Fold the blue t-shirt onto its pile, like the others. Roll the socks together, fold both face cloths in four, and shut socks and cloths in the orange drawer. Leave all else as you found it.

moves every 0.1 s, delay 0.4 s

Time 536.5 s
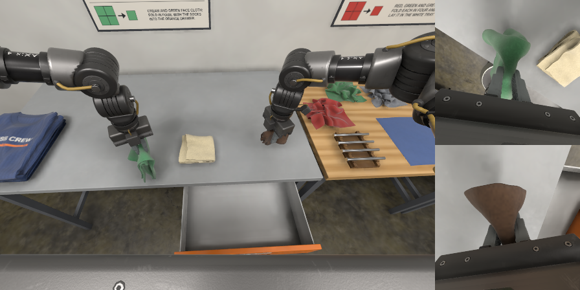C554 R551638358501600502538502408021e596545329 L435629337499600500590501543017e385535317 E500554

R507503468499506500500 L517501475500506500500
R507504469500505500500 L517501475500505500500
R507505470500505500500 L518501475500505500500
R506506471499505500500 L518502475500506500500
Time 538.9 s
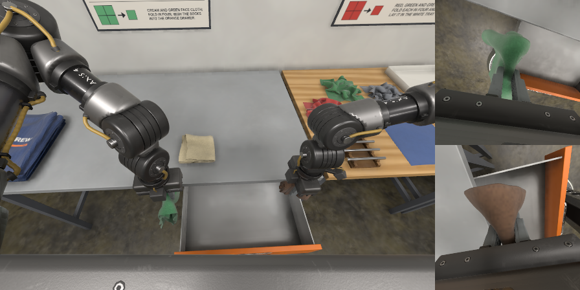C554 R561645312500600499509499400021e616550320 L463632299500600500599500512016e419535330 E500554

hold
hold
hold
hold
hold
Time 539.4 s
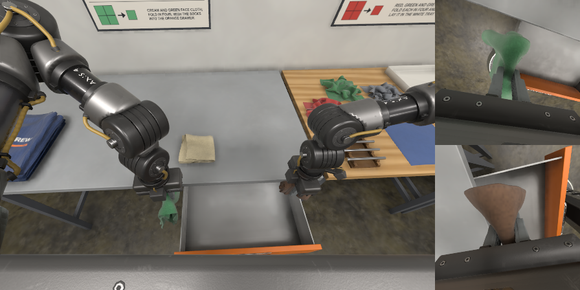C554 R561645312500600499509499400021e616550320 L463632299500600500599500512016e419535330 E500554

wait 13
R499507497 L513502498
R499515494500501500500 L525506497500502499500
R500520494 L528510496500503500500
R500522494501501500500 L525512496501502500500
R499524494501501500500 L520514496501502499500e525513502
R499527494500502500500 L515517496500502499500e522515500
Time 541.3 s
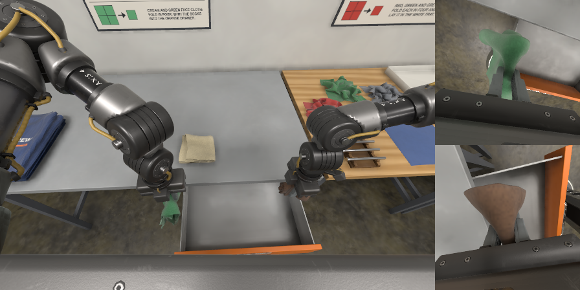C554 R561646311500600499509499400021e616551320 L465632299500600500599500512016e422535330 E500554

R499530495 L512522496500502500500
R500534495 L510527496
R500536496 L508529497
R500537496e498527492 L504530497
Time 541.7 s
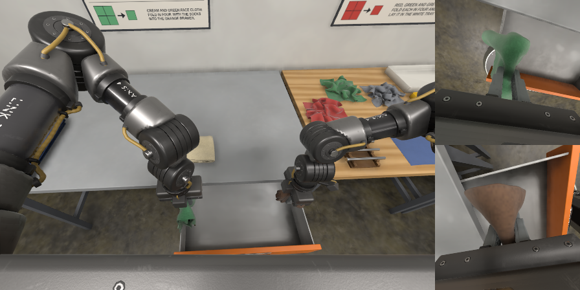C554 R561658308500600500507500400021e614561320 L477638297500600500600500508016e434541332 E500554

R500534496e498524492 L498528497
R500531496e499520493 L493525497
R500528496 L490523497
R500525496 L489521498
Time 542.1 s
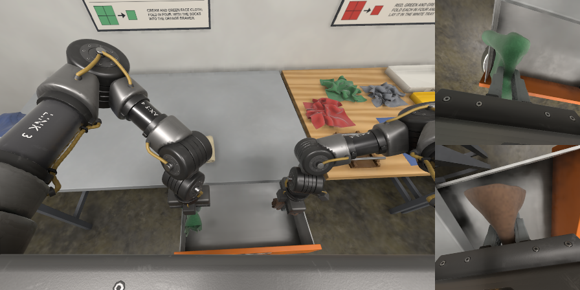C554 R561671307500600499506499400021e614572317 L481649296500600500600500507016e440552332 E500554

R500521495 L490518499
R500517495 L491517500
R501514494 L492515499
R500511493 L495512499
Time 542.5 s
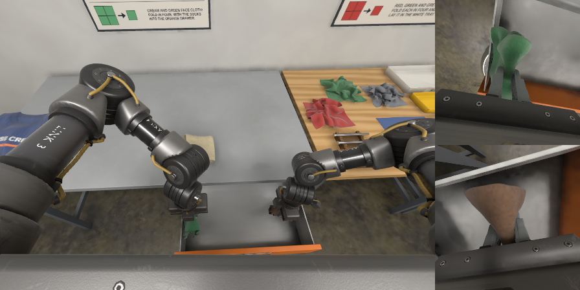C554 R561687305500600499506499400021e613582314 L478662295500600500600500507016e438563331 E500554

R501506495 L497507500
R500501498
hold
hold
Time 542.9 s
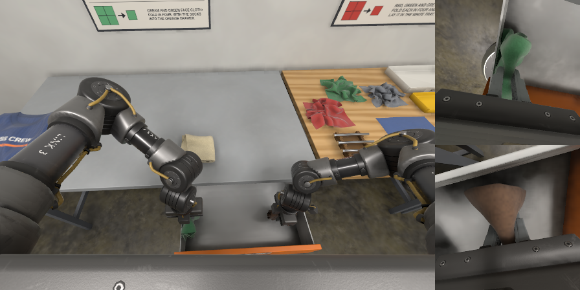C554 R561694303500600500506500400021e612588311 L475668294500600500600500507016e433570329 E500554

R500500500500500500497
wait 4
L500500499
hold
hold
hold
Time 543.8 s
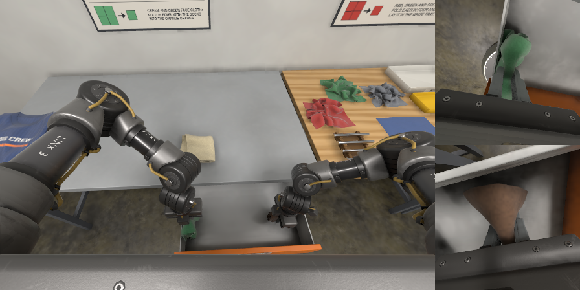C554 R561695301500600500506500400021e612589310 L474670294500600500600500507016e432572329 E500554

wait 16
R500501500
R500503499
R500504498
R500505498
R500505499
R500505499
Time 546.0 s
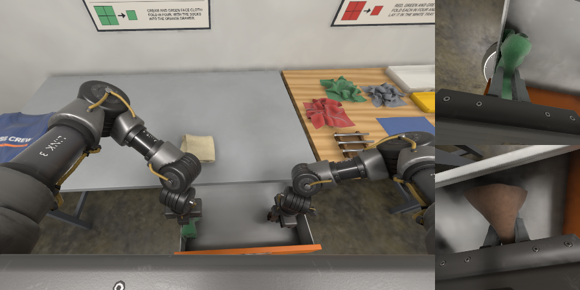C554 R561695301500600500506500400021e612590310 L474670294500600500600500507016e432572329 E500554

R500499500
R500498500
hold
hold
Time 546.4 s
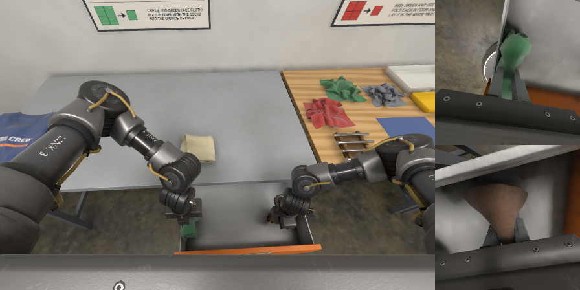C554 R561697301500600500507500400021e612591310 L474670294500600500600500507016e432572329 E500554

hold
hold
hold
hold
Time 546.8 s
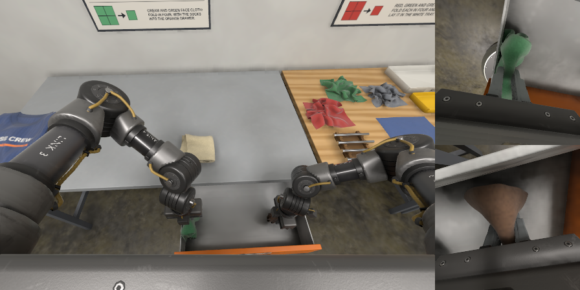C554 R561697301500600500506500400021e612591310 L474670294500600500600500507016e432572329 E500554

R500499500 L503501501500500505500
R500499500500500500511 L505501501500500511500
L506501501500500513500
R501499499500500501519 L506503501499500513500
R500499499 L506506501499500509500
R499500500500500500511 L506508500500500505500
L505510500500500504500
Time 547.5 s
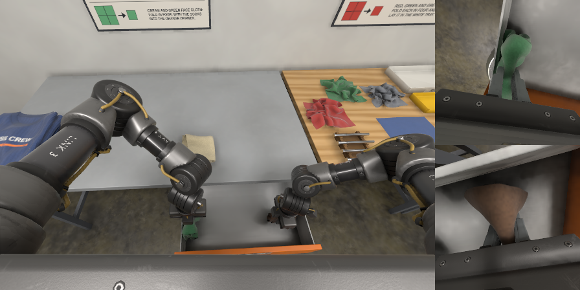C554 R561697301500600500507500400021e612591310 L475671294490600500599510506016e440571329 E500554

R499500500500500500509 L506511500500500503500
L508512500
R500500500500500500509 L509512500
L510512501501500499500
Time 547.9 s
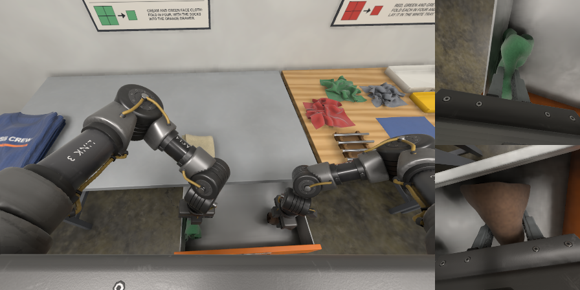C554 R561697301500600500507500400048e613591310 L477673295479598498598521506016e452573327 E500554

R500499500500500500509 L510512501
L511513501500500498500
R500500500500500500509 L513514500500500497500
L514515500501500496500e498514495
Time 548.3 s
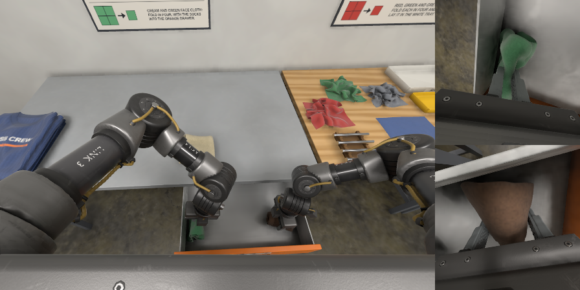C554 R561697301500600500507500400066e612591310 L481679295476597498597524506016e456577325 E500554

R500500500500500500508 L513514501501500496500e495518494
L511513501500500496500
R500500500500500500508 L510512500500500496500
L510511501501500496500
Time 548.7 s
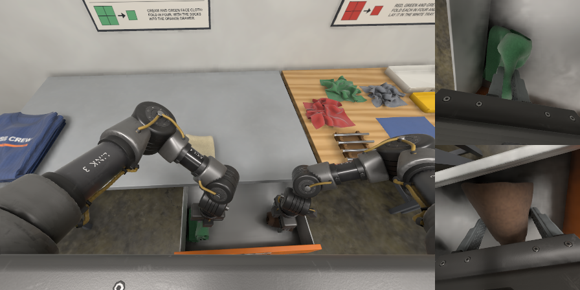C554 R561697301500600500507500400084e613591310 L487685295480598499598520506016e459581323 E500554

R500500499500500500504 L510510500501500496500e496512495
L509510500500500497500e494514494
L508509501500500497500e495513494
L504506500
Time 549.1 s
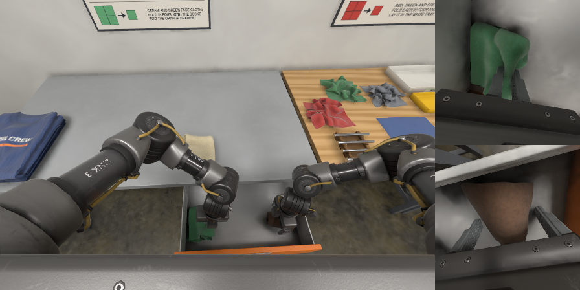C554 R561697301500600500507500400100e613591310 L492690296485599499599515506016e458587321 E500554

hold
L500501500
hold
R500497500 L500499500
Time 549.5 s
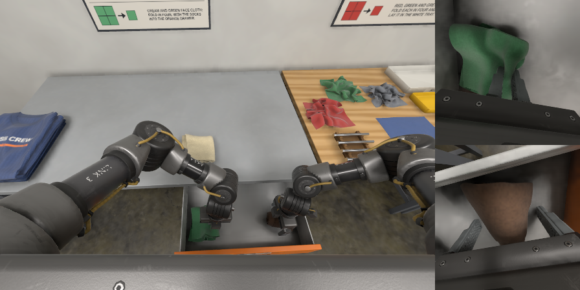C554 R561697301500600500507500400104e613591310 L495695296489599499599511506016e456593318 E500554

R500485501 L498491500500499500500
R500471501 L495482500
R500466501501500499500 L493479499500500501500
R499467501501500499495 L493479499
R499468503500498499500e498478512 L493479500
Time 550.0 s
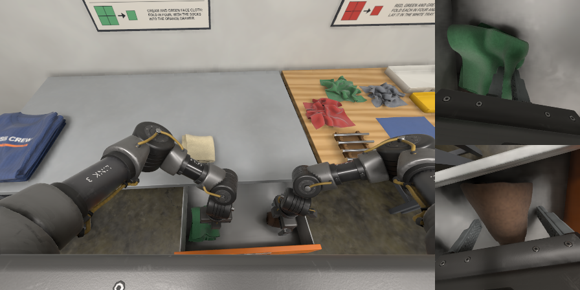C554 R561696301500600500507500400104e613590310 L495695296489599499599511506016e456593318 E500554

R498467504499495500492e497474513 L494479501500499500500
R497467506499493500500 L494480500e497481509
R496468508500493500496 L494481499e502477509
R494470509500494500500 L494481499500500500500e501478508
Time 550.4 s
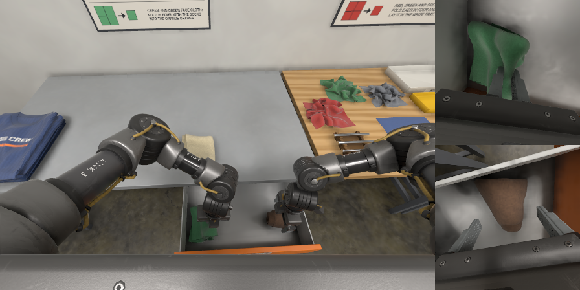C554 R561683301500600501507501400102e614583313 L493686296489599499599511506016e454588321 E500554

R494472510500494499495 L495482499500500499500
R493475511500494499500 L495483500
R491478512500493500496 L494484500e499484505
R490481514500490501500 L495485500e499482506
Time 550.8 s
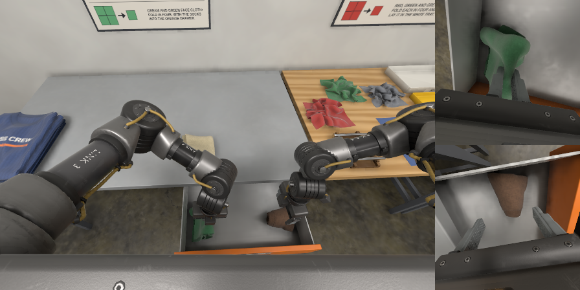C554 R560668304500600501516501401090e613571318 L490677296489599499599511507016e453580325 E500554

R489484515501486501497 L496486499500500499500e497486504
R486485517502485501500 L497487499
R483485520502485501497 L496487500
R480486522502485501500 L496488500500500499500e497486504
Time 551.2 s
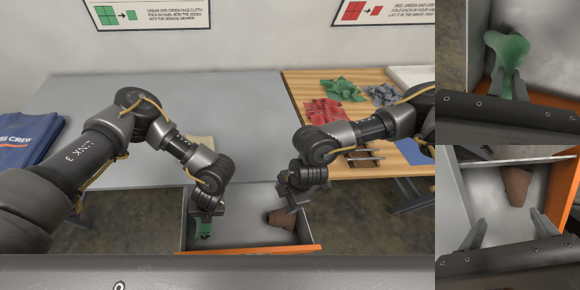C554 R557657308500600501525501403081e610562322 L488670295490599500599510507016e452573327 E500554

R477487523502485502496 L496488500e498484504
R476489525502485502500 L497488500e499486503
R476490525502485501497 L497489500e496490503
R474491525502485501500 L496490500500500499500e495491502
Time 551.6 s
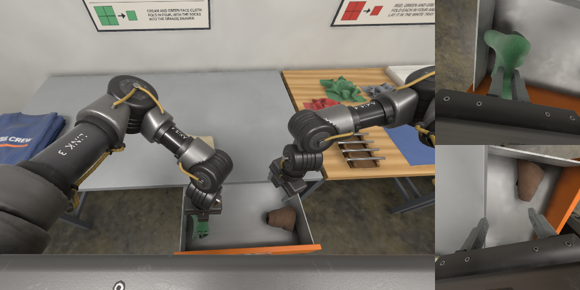C554 R551650316498600503546503411075e606556325 L486664295491600500599509507016e450568329 E500554

R473492525502485502497 L496490499
R474495524502485502500 L496490500500499499500
R475497523503485502500 L496491500
R475499522502485502500 L495492500500500499500
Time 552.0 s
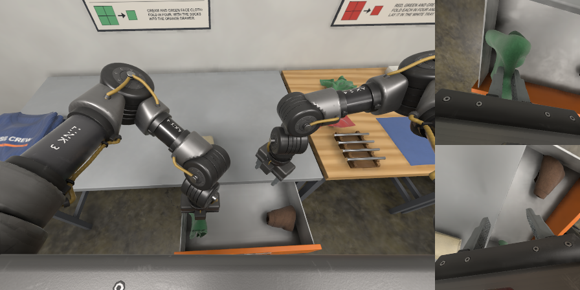C554 R540645326495600505565507424068e599552328 L485659295492600500599508507016e449562330 E500554

R475499521502485503496 L495491499
R474500521501486504500 L495491500500500499500
R474501520501486504500e482499504 L494492499
R473502520502485503500 L494493499500500499500
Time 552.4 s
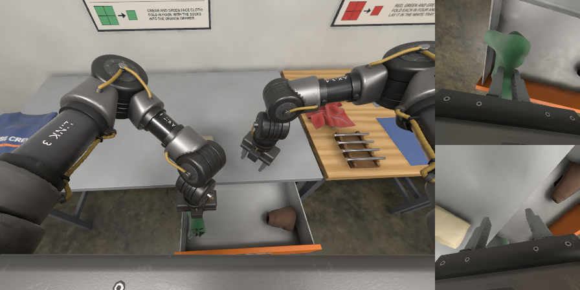C554 R529643337491599506580510441065e590550331 L483654295493600500599507507016e447558331 E500554

R472502520502485503496 L494493500
R472503520501486504500 L493493500500500499500
R472504520501486504500 L493493499
R471506520501485504500 L493493499500499499500
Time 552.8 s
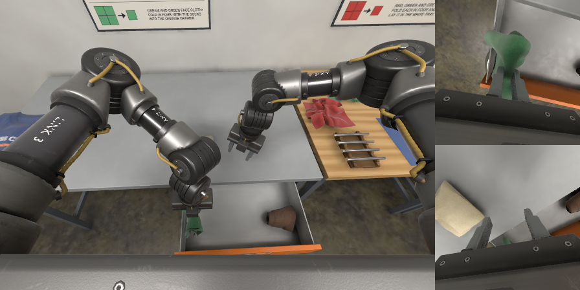C554 R519643345486599505590515458061e582550333 L481651295494600500600506507016e445555332 E500554

R471507520502485504497 L493493500
R470507520502486503500 L493494500500500499500
R472508518502487503500 L493495499500500499500
R482505511501492502500 L495497499
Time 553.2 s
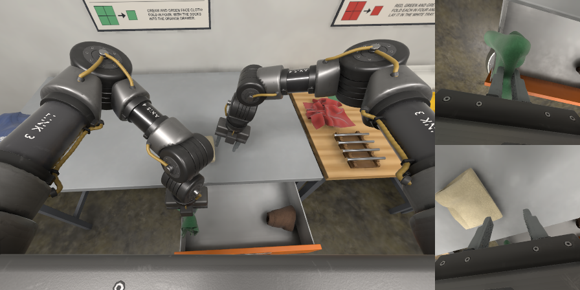C554 R505644355480598502596521482057e572551334 L478648295495600500600505507016e441552332 E500554

hold
hold
R502500500
hold
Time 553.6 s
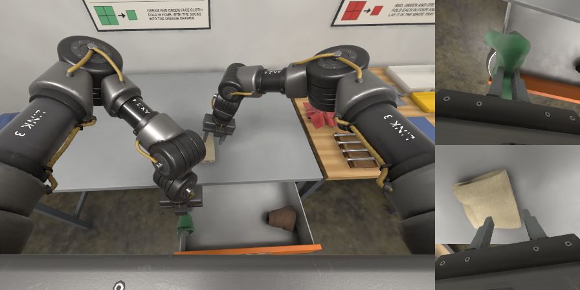C554 R492648363475597499597526504054e557555333 L474645294496600500600504507016e438550332 E500554

L499500500500500499500
hold
hold
hold
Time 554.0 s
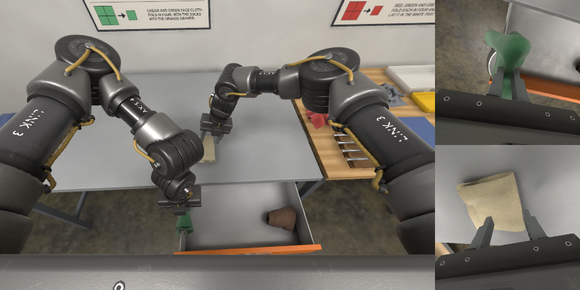C554 R490648364474597498596526506054e555555333 L474645294496600500600504507016e437550332 E500554

hold
hold
hold
hold
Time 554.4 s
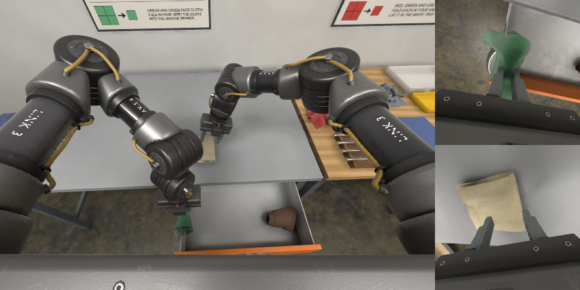C554 R490648364474597498596526506054e556555333 L474645294497600500600503507016e437550332 E500554

hold
hold
hold
hold
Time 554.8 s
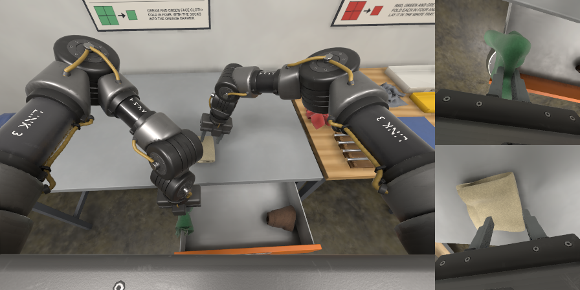C554 R490648364474597499596526506054e555555333 L474645294497600500600503507016e436550332 E500554

hold
hold
hold
hold
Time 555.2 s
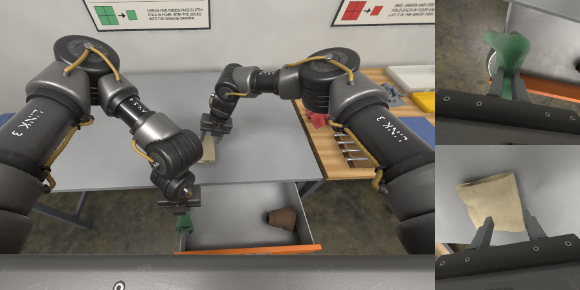C554 R490648364474597499596526506054e555555333 L474645294497600500600503507016e436550332 E500554

hold
hold
hold
hold
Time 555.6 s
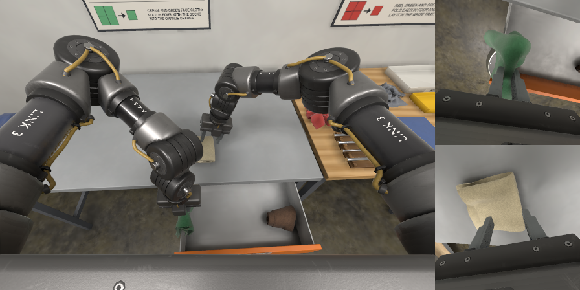C554 R490648364474597499596526506054e555555333 L474645294497600500600503507016e436550332 E500554

hold
hold
L487500499
L475501499
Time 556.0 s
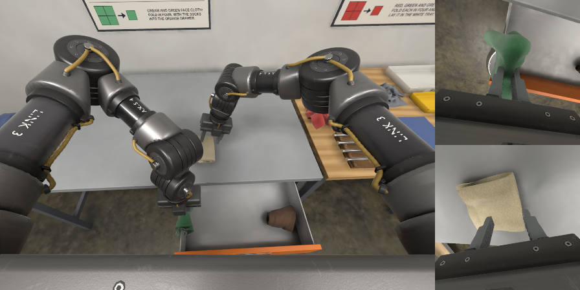C554 R490648364474597499596526506054e555555333 L474645294497600500600503507016e436550332 E500554

L472502499
R499500500500499500500 L474503498
L477506498500500501500
L479509499
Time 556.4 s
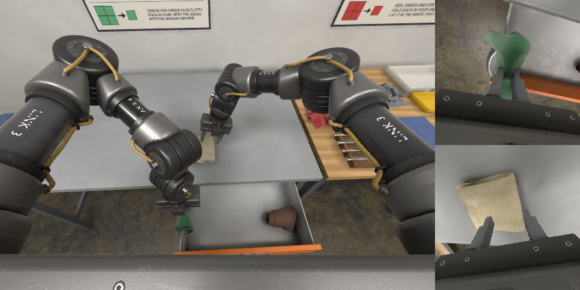C554 R490648364474597498596526506054e555555333 L472645294497600500600503507016e434550332 E500554

L483513499500500501500
L487517499500500501500e490514496
L493520500501500502500
L498521500500500502500
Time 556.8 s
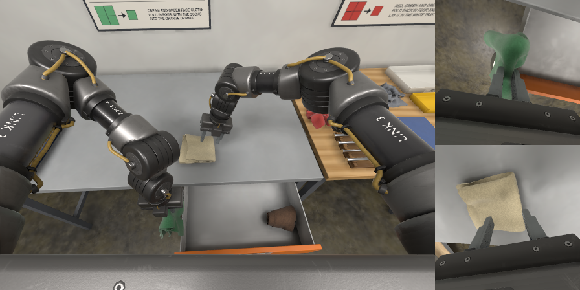C554 R490648364474597498596526507054e556555333 L461647294497600500600503507016e423552331 E500554

L502521500500500502500
L503519500500500502500
L508515500500500503500
L515511501500500503500
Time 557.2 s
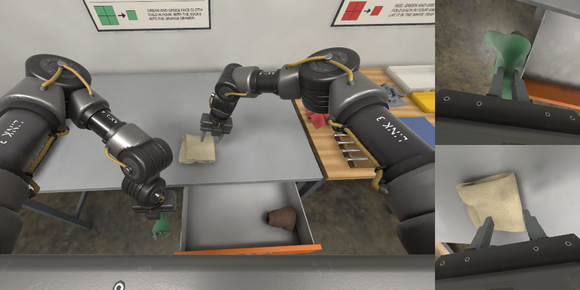C554 R490648364474597498596526507054e556555333 L455654293494600500600506506016e418559330 E500554

L522508501500500503500
L525507501500499503500
L522506501501500503500
L518505501501500502500
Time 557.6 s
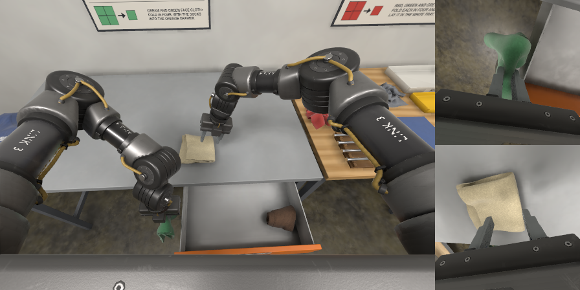C554 R490648364474597498596526507054e556555333 L456662293491600499599509506015e422567329 E500554

L516505500500500502500e527496500
L515505500e528491500
L516505501500500501500e524496498
L517506501500500502500
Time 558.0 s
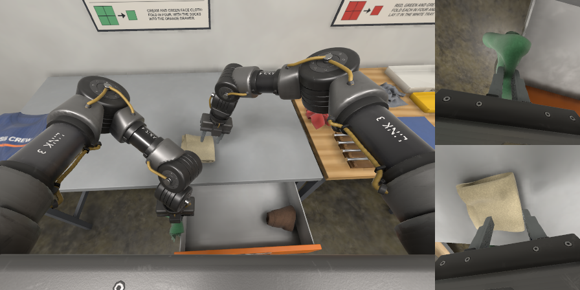C554 R490648364474596498596526507054e555555333 L466666294486599499599514506015e434570330 E500554

L518508501
L518511501
L520514501
L519514501e510515494
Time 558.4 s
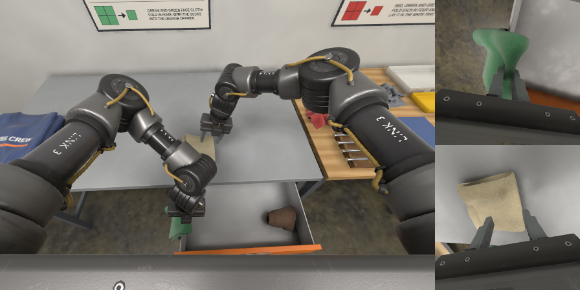C554 R490648364474597498596526507054e555555333 L472668294484599499599516506015e446568329 E500554

L512509500e505513495
hold
hold
hold
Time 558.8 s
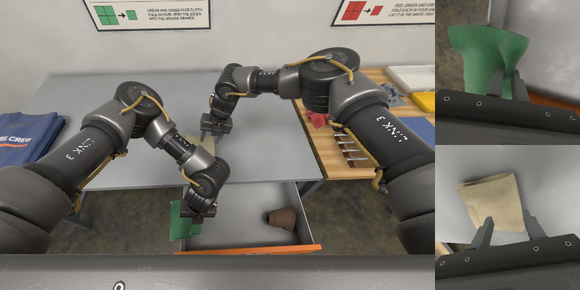C554 R490648364474597498596526507054e555555333 L480672295482598499598518506015e453572327 E500554

L500500500
hold
hold
hold
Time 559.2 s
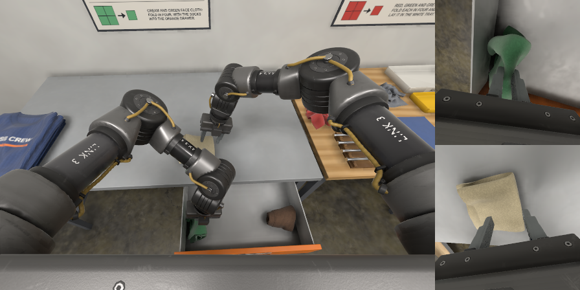C554 R490648364474596498596526507054e555555333 L484675295483598499598517506015e454575326 E500554

L507506501500500499500
L513513501
L515515501
L515515500500500499500
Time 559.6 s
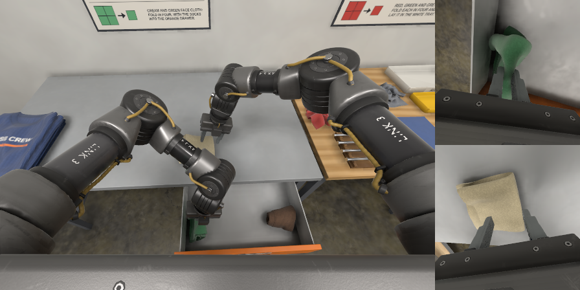C554 R490648364474596498596526507054e555555333 L484675295483599499598517506015e454575326 E500554

L515515501500500498500
L514516500500500497500e503516493
L513516501e498520492
L511515500501499498500e498518492
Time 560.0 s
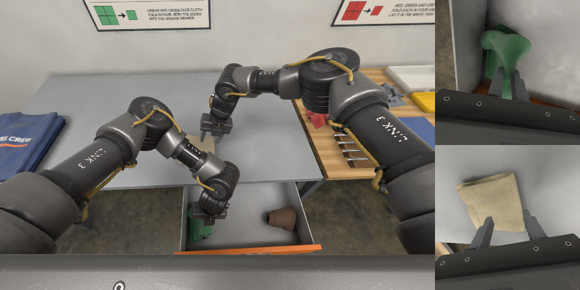C554 R490648364474597498596526507054e555555333 L489680295484599499598516506015e457579324 E500554

L508513500501500498500
L506512500501500498500
L505511500
L503510500500500499500e497511495
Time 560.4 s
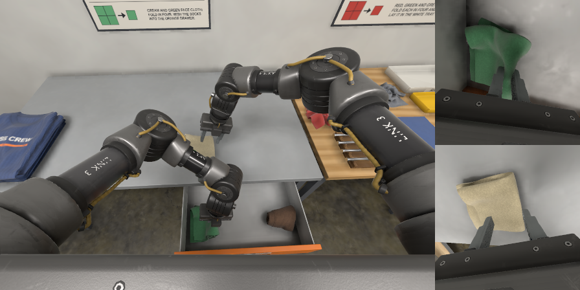C554 R490648364474597498596526507054e555555333 L495687296486599498599514506015e459586321 E500554

L502506500
L501502500500500499500
L500500500
hold
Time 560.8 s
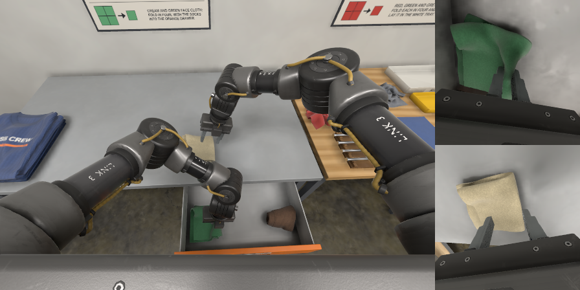C554 R490648364474597498596526507054e555555333 L498692296489599499599511507015e460590319 E500554

L500500500500500500510
L502500500500500500508
L504500499500500499520
L506500499
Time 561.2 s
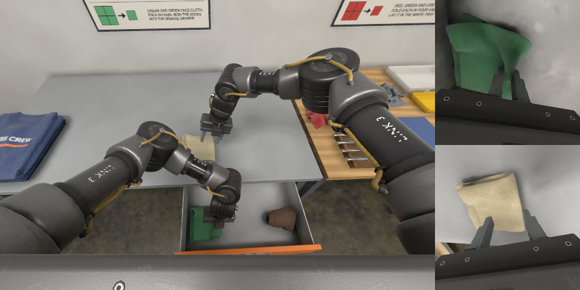C554 R490648364474597498596526507054e555555333 L498694296489599499599511506015e459592318 E500554

L507499500500499500526
L508498501500499499500
L507498500500500498505
L505498500
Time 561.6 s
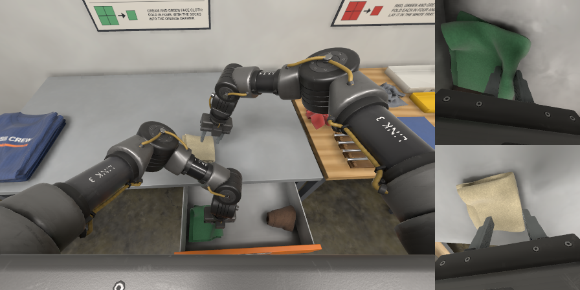C554 R490648364474597498596526507054e555555333 L499694296490600499599510506028e459592318 E500554

L502497500
L501492500501500499500
L500485500501500498500
L499478500500500498500
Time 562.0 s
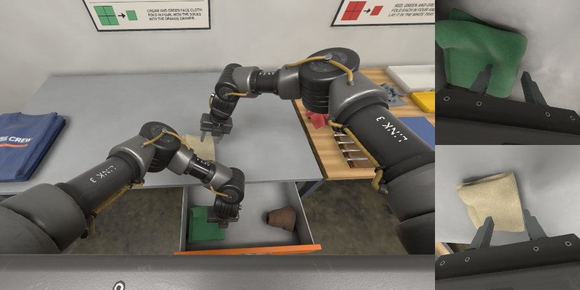C554 R490648364474596498596526507054e555555333 L502693296492600499599509507054e460592317 E500554

L497472500500500498500
L495469500500500498500
L491466500500500498497
L487464499500500498500e489468515
